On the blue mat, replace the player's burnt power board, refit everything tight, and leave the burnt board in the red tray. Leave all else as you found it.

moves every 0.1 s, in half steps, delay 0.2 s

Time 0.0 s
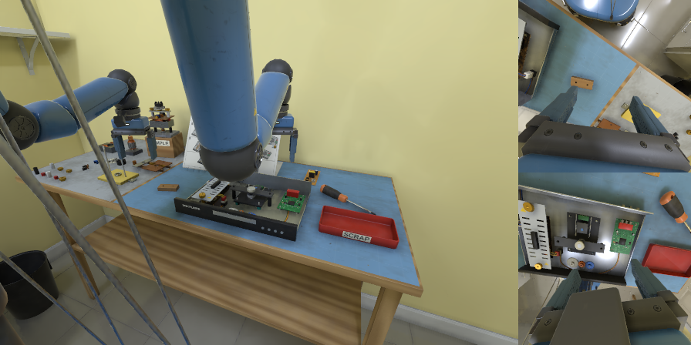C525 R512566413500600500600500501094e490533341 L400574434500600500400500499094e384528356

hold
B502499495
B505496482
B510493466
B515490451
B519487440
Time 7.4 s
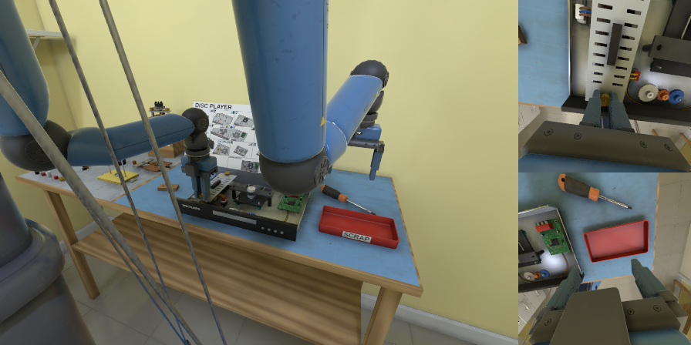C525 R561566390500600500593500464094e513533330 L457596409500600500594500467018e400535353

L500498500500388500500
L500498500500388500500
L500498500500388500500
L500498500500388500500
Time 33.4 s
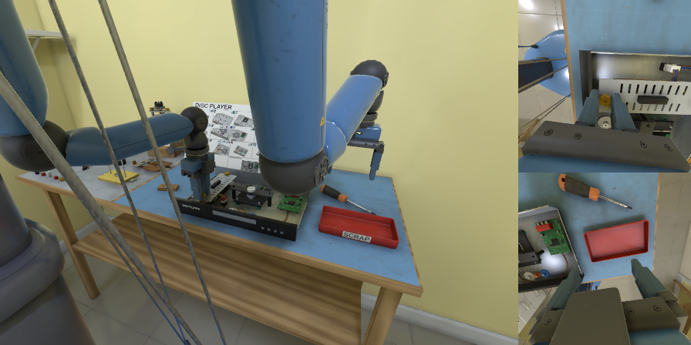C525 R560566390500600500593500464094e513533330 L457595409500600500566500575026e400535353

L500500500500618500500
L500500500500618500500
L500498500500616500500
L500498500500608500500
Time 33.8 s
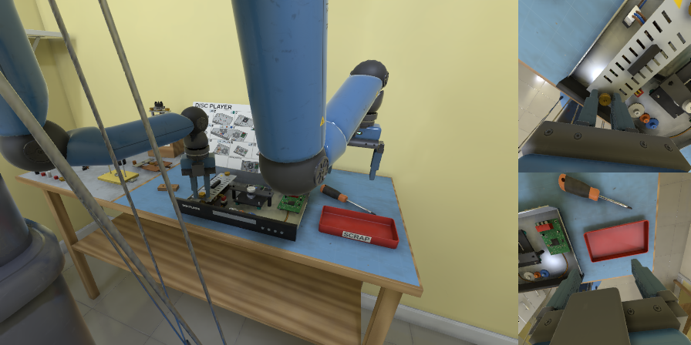C525 R560566390500600500593500464094e513533330 L457595409500600500600500496026e400535353

L500500500500568500500
hold
hold
hold
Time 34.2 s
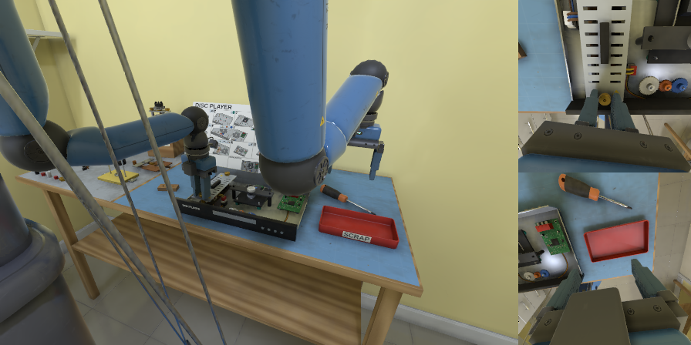C525 R560566390500600500593500464094e513533330 L457595409500600500585500447026e400535353

L500500500500494500489
L500500500500488500500
L500498500500478500500
L500498500500466500500
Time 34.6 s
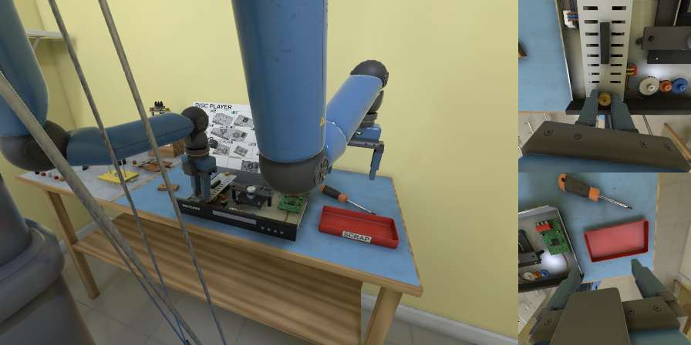C525 R560566390500600500593500464094e513533330 L457595409500600500586500450026e400535353

L498498500500434500500
L498498500500400500500
L498498500500386500496
L498498500500384500500
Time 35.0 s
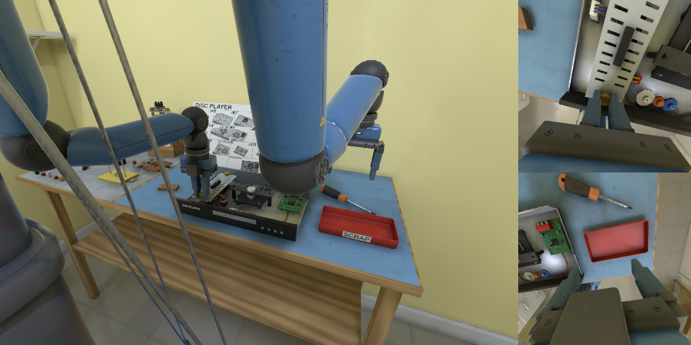C525 R561566390500600500593500464094e513533330 L457595409500600500600500498018e400535353

L498498500500384500500
L498498500500384500500
L498498500500384500500
L498498500500384500500
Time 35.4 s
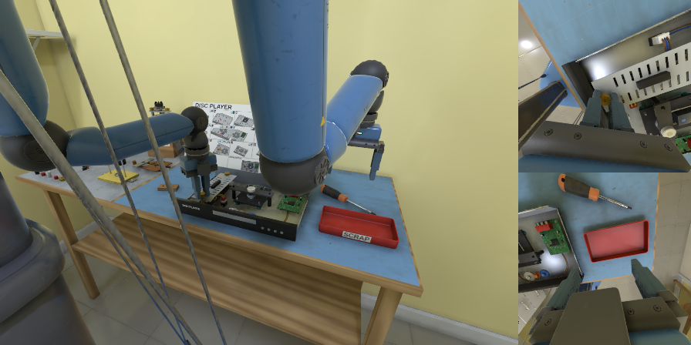C525 R561566390500600500593500464094e513533330 L457595409500600500573500568018e400535353

L498498500500384500500
L498498500500384500500
L498498500500384500500
L498498500500384500500
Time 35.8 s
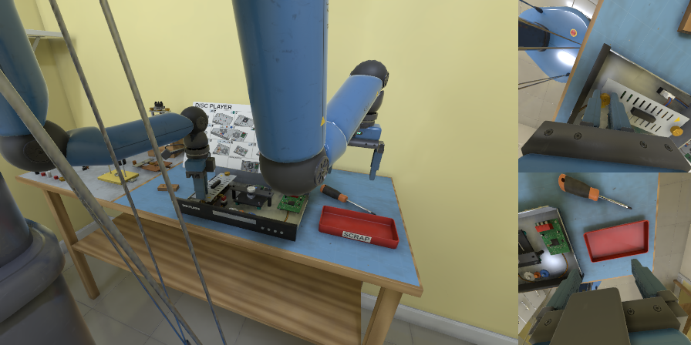C525 R561566390500600500593500464094e513533330 L457595409500600500495500600018e400535353

L498498500500384500500
L498498500500382500500
L498498500500384500500
L498500498500384500500
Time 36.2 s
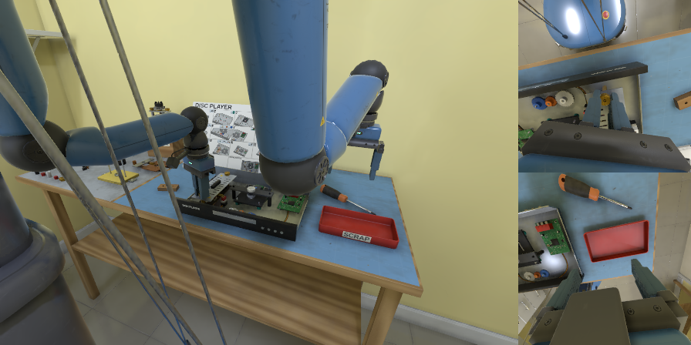C525 R560566390500600500593500464094e513533330 L457595409500600500413500550018e400535353

L498500498500384500500
L498500500500384500500
L500500500498384500500
L500500500498392500500
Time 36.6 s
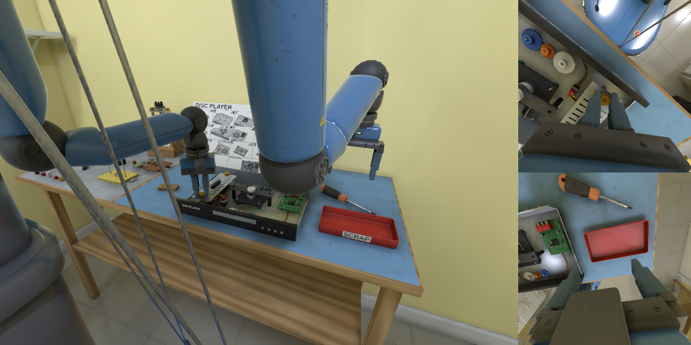C525 R560566390500600500593500464094e513533330 L457595409500600501403500476018e399535353

L500496500500432500500
L500492500500476500500
hold
L500498500500500500500
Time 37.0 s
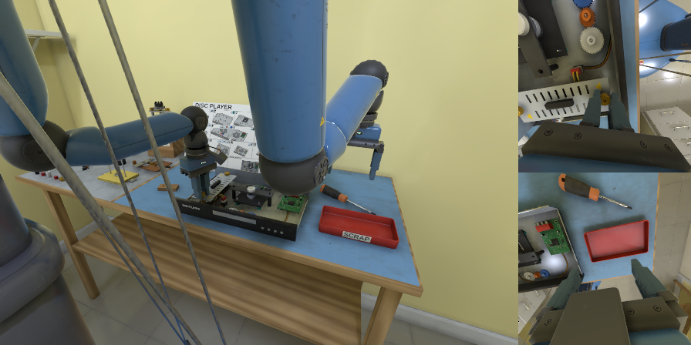C525 R560566390500600500593500464094e513533330 L457594409500600500436500423018e400535353

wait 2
L500486500
L499472506500504500500
L498462528500514500500
L496456554500526500500
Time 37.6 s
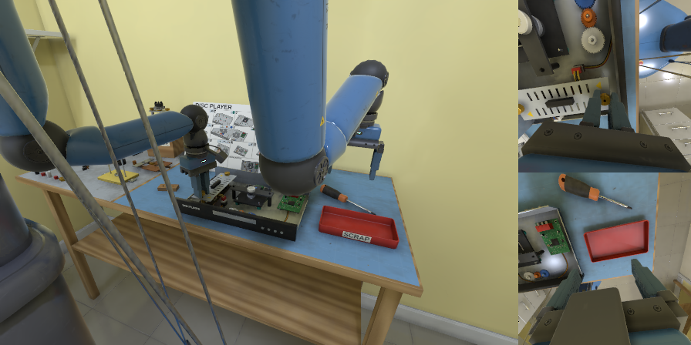C525 R560566390500600500593500464094e513533330 L457593409500600500436500423018e400535353

L491464586500544500500
L488480610500560500500
L484492619502570500500
L480500618502574500500
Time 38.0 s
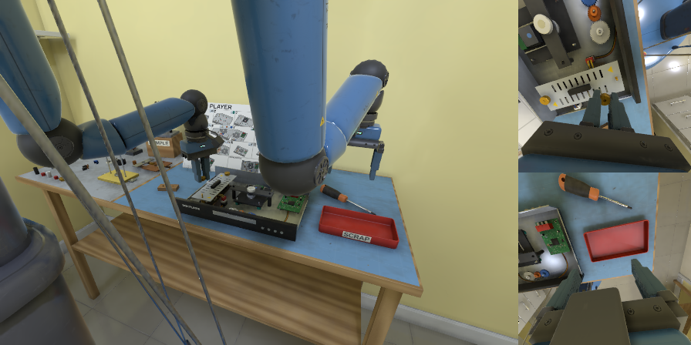C525 R560566390500600500593500464094e513533330 L456585420501600500422500438018e405535359

L478510618502576500500
L476518616502578500500
L474530607502580500500
L475546595502578500500
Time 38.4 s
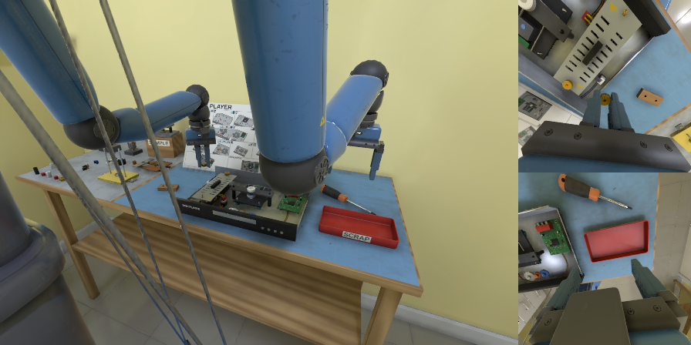C525 R560566390500600500593500464094e513533330 L451585446501600499401501488018e413531377

L477564565502568500500
L482574535502554500500
L490570510502534500500
L497556497502518500500
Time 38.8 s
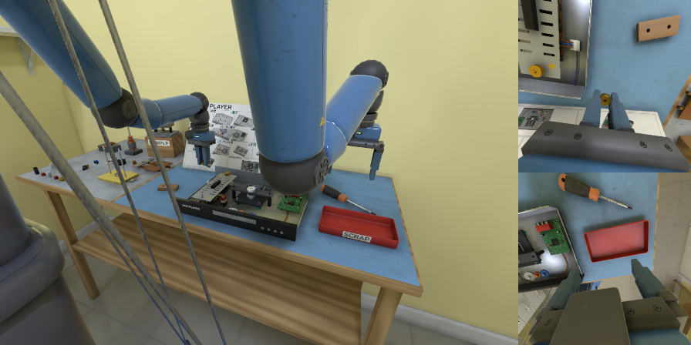C525 R560566390500600500593500464094e513533330 L445597467500600499412501547018e416523395

L499534494
L501518496
hold
L500502500
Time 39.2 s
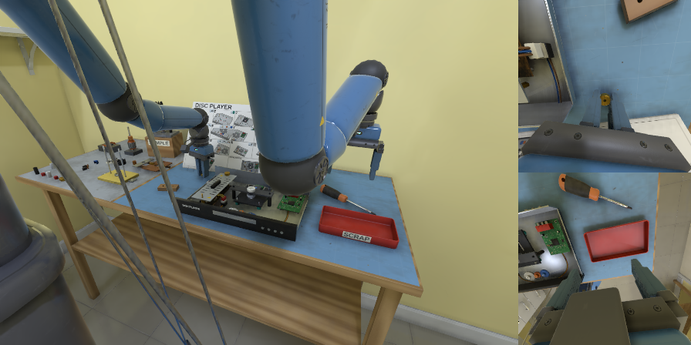C525 R560566390500600500593500464094e513533330 L444607467500600500418500558018e417522397

hold
hold
L500500498500500500512
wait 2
L498500500
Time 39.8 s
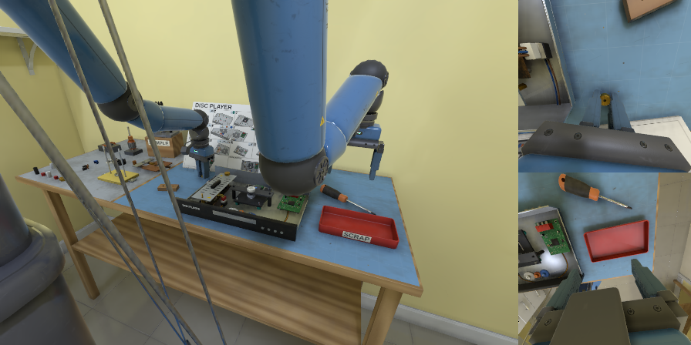C525 R560566390500600500593500464094e513533330 L445608467500600500418500558018e417522397

hold
hold
L500498500
L502488500500504500500
L502476502500508500500
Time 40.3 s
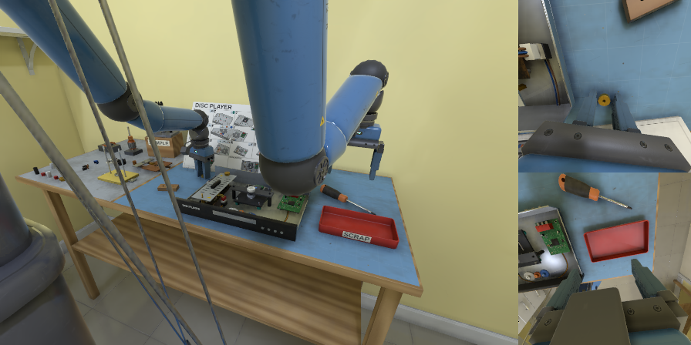C525 R560566390500600500593500464094e513533330 L444608467500600500418500558030e417522397

L506458510500524500500
L509444516500546500500
L516440518500564500500
L524446513500576500500
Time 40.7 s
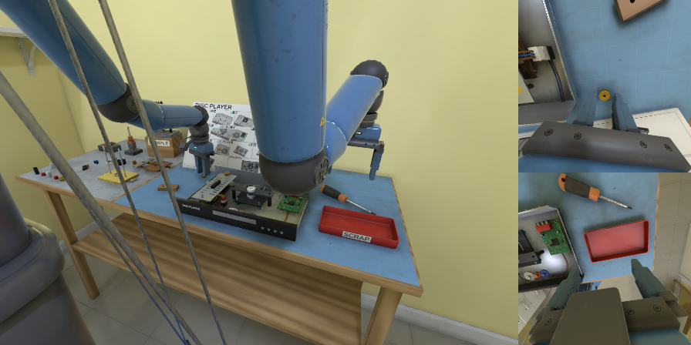C525 R560566390500600500593500464094e513533330 L445603468500600500424500565030e417523396

L527454506500582500500
L529462498500584500500
L531468490500584500500
L532472487500584500500
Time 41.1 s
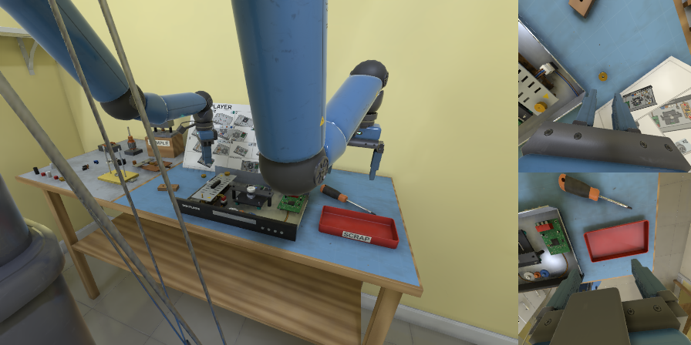C525 R560566390500600500593500464094e513533330 L450590471500600500477500597030e419521398

L533478483500584500500
L531482480500582500500
L530486476500584500500
L530490476500584500500
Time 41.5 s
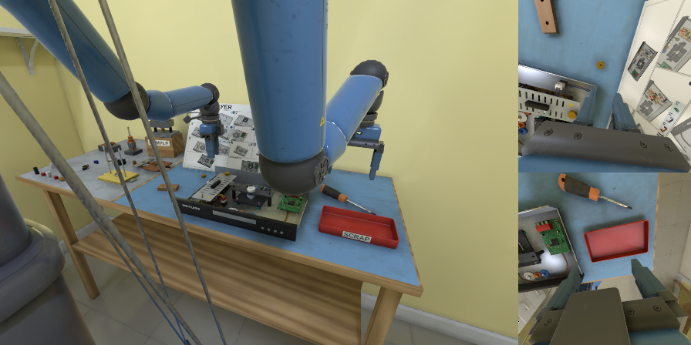C525 R560566390500600500593500464094e513533330 L457585469500600500532500595030e421521397

L531494472500582500500
L529496470500582500500
L528500465500584500500
L527504463500584500500
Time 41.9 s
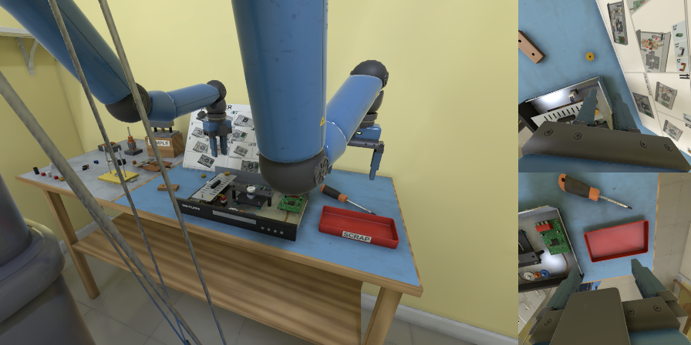C525 R560566390500600500593500464094e513533330 L464583462500600500586500551030e424523393

L524514458500582500500
L520520455500580500500
L513524460500568500500
L505522468500550500500
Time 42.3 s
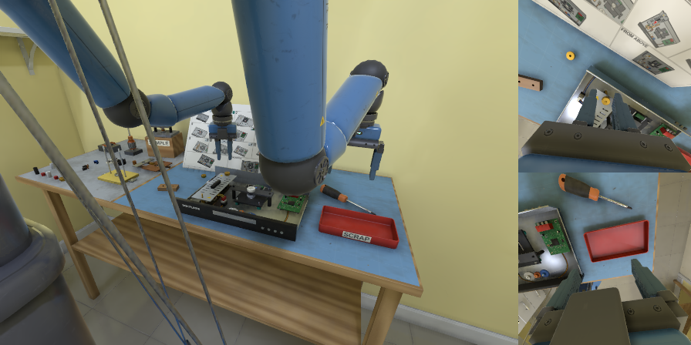C525 R560566390500600500593500464094e513533330 L469584455500600500600500498030e424524389

L502512482500526500500
hold
L500500500
hold
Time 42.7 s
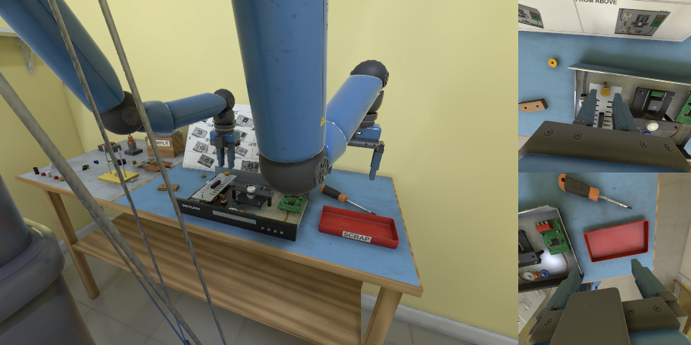C525 R560566390500600500593500464094e513533330 L471588448500600500592501460030e423527384

hold
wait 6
L500510500
L500522500
L500530500
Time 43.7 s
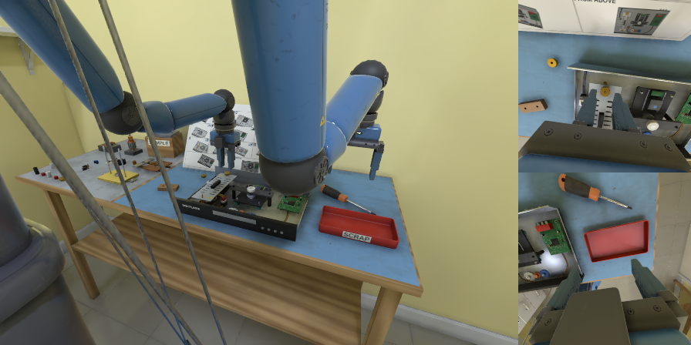C525 R560566390500600500593500464094e513533330 L471588448500600500592500461030e423527384

L500530500
L500522500
L500512500
hold
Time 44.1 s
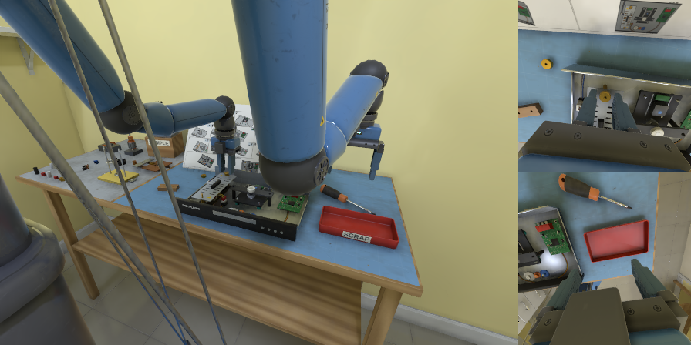C525 R560566390500600500593500464094e513533330 L471595448500600500592500461030e424526385

hold
hold
L500500500498502500470
hold
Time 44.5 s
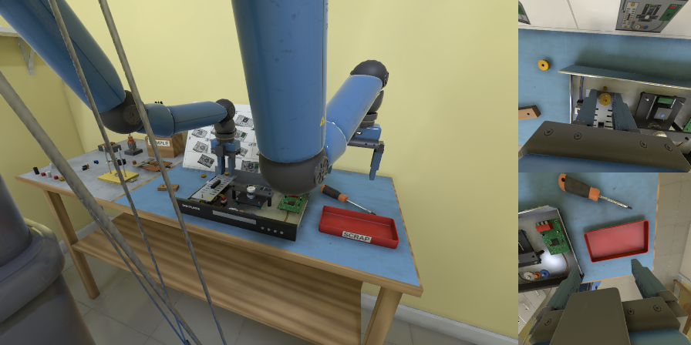C525 R560566390500600500593500464094e513533330 L471596448500600500592500461030e424526385

L500500500500500500500
hold
hold
hold
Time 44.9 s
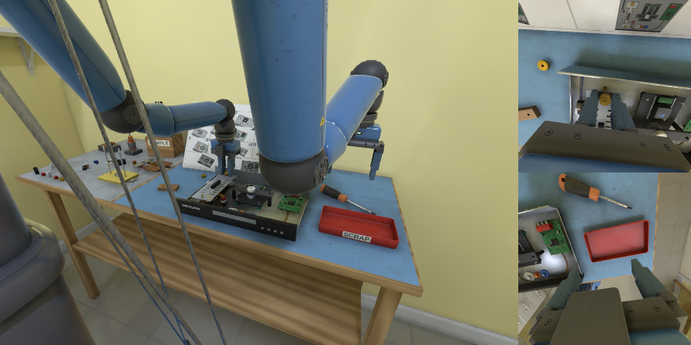C525 R560566390500600500593500464094e513533330 L472596448500600500592500460020e424526385

L498498500500494500500
L498498500500482500500
L498498500500468500500
L498498500500454500500
